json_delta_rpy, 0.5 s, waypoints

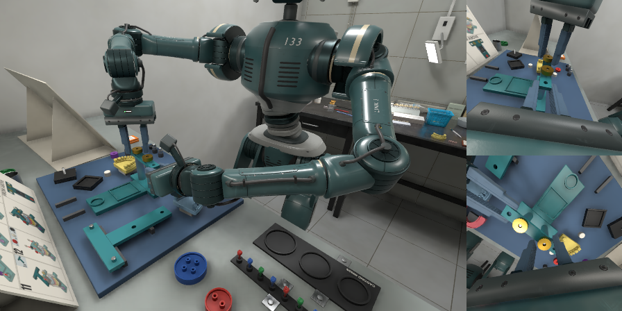R 454 -192 973, 0 0 -100, 72 -69 0, 34. L 465 -104 945, -13 -96 -26, -99 13 0, 22. Base. Camera 759 342 1249, -72 -52 -46, -60 80 3

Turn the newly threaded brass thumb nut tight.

{"right": {"position": {"x": 0.0, "y": 0.1, "z": 0.0}, "rotation": {"roll": 0.0, "pitch": 0.0, "yaw": 0.5}, "grip": 0.01}, "left": {"position": {"x": 0.1, "y": 0.0, "z": 0.1}, "rotation": {"roll": 0.0, "pitch": -0.1, "yaw": 0.1}, "grip": 0.00}, "base": {"forward": -0.1, "left": -0.2, "turn_left": 0.0}}
